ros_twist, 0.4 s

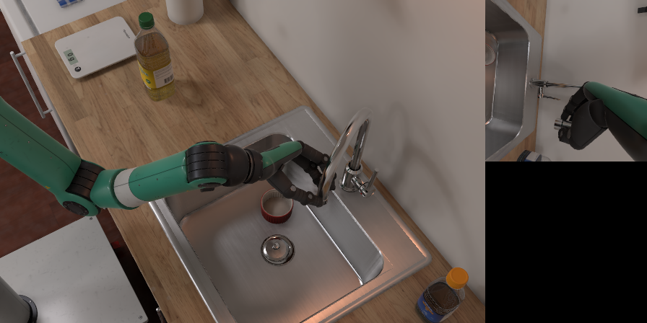R 654 -473 406, 44 -69 -58, 84 54 0, 17, tips 22 38 153, 30 76 155, 6 76 154. Camera 231 -912 1446, 26 47 -84, 86 -51 -1

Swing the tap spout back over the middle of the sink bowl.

twist: {linear: {x: -0.040, y: 0.141, z: 0.000}, angular: {x: -0.01, y: 0.00, z: -0.59}}
gripper: {position: 0.002}
thumb: {thumb_x: 0.000, thumb_y: 0.000, thumb_z: 0.000}
index: {index_x: 0.000, index_y: 0.000, index_z: 0.000}
middle: {middle_x: 0.000, middle_y: 0.000, middle_z: 0.000}
